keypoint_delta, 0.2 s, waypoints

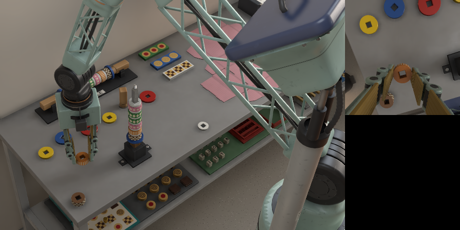R -222 1375 1176, -1 100 0, 97 1 26, 41. Base. Camera 1463, 3 71 70, 100 -4 0

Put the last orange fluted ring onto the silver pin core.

R516400508506501501496500498 B500500500
